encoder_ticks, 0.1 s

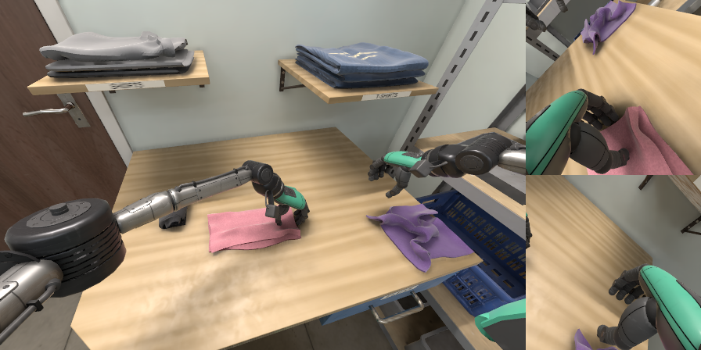R joints 53 104 -63 117 81 -31 16, 447 -431 946, 9 1 -100, 99 11 9, 48, tips 14 15 125, 21 78 125, 4 78 125, -13 78 121, -27 80 109. L joints 75 -1 -90 60 93 -50 -39, 465 -183 819, 0 3 -100, 4 100 3, 44, tips 15 -17 125, 21 -76 125, 4 -77 125, -13 -77 122, -28 -79 110. Torso joints 268. Base. Head -12 36. Camera 129 -18 1329, 73 -17 -66, -21 -98 2
2651,3226,1335,3374,2964,1690,2227,48,14,15,125,21,78,125,4,78,125,-13,78,121,-27,80,109,2902,2039,1019,2735,3109,1478,1607,44,15,-17,125,21,-76,125,4,-77,125,-13,-77,122,-28,-79,110,268,0,0,2048,1911,2458

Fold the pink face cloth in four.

2651,3225,1335,3372,2965,1690,2226,48,15,15,125,21,78,125,4,78,125,-13,78,121,-27,81,109,2896,2037,1019,2727,3107,1481,1601,44,15,-17,125,21,-77,125,4,-77,125,-13,-76,122,-28,-79,109,268,0,0,2048,1911,2458
